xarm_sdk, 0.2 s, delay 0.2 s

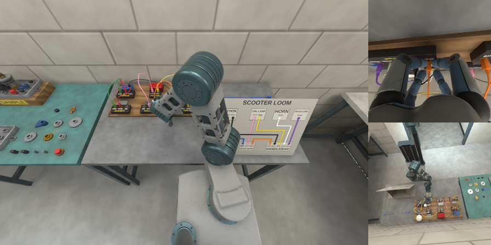R 555 231 907, 68 -7 -73, 58 65 49, 27, tips 0 -20 155, 20 0 155, 0 26 158, -26 0 158. Base. Head 2 56. Camera 10 165 1535, 56 2 -83, 3 -100 0
arm.set_servo_cartesian([555.1, 231.5, 907.3, 146.3, 28.9, 120.3])
arm.set_gripper_position(143)
arm.move_thumb(0.0, -19.9, 154.9)
arm.move_index(19.6, 0.0, 155.0)
arm.move_middle(0.0, 26.0, 157.6)
arm.move_ring(-26.1, 0.0, 158.0)
base.move(0.0, 0.0, 0.0)
head.move(1.8, 56.3)

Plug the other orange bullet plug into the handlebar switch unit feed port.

arm.set_servo_cartesian([554.4, 229.8, 906.8, 146.9, 28.8, 120.6])
arm.set_gripper_position(229)
arm.move_thumb(0.0, -35.8, 160.0)
arm.move_index(35.6, 0.0, 160.2)
arm.move_middle(0.0, 26.4, 157.8)
arm.move_ring(-26.4, 0.0, 157.4)
base.move(-0.1, 0.0, 0.0)
